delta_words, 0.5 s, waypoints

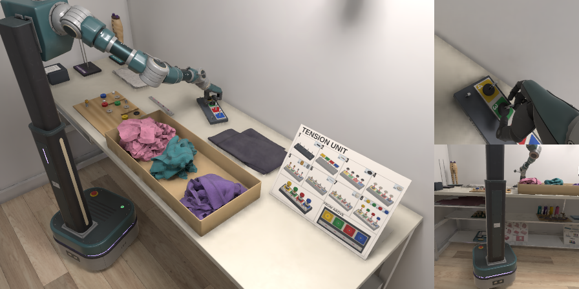R -25 994 1685, 0 100 -1, 79 1 61, 22, tips 17 21 106, 17 73 107, 6 43 74, -10 40 65, -21 39 59. Base. Camera 1827, 0 60 80, 100 0 0

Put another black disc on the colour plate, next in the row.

R left 47 up 56 near 19 cw 7 open 1t500500500i500500500m500500500r500500501l500500500 B500500500
